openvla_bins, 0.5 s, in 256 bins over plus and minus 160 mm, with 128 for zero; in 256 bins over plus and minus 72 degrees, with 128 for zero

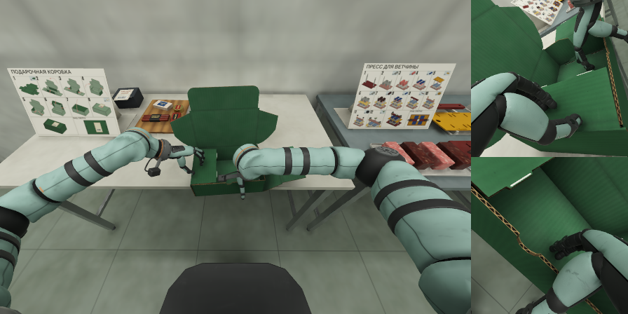R 23 111 579, 1 85 52, -6 -52 85, 81, tips 14 -7 103, 18 89 104, 3 88 105. L -145 33 560, 21 65 73, -78 56 -27, 32, tips 33 -22 102, 17 -62 105, 4 -70 105. Base. Head 0 43. Camera 1349, 0 -63 -77

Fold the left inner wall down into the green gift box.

129 128 128 128 128 128 255 128 127 128 128 128 128 128 129 127 129 128 129 130 129 129 224 118 148 126 129 122 128 128 125 128 128 128 128 128 128
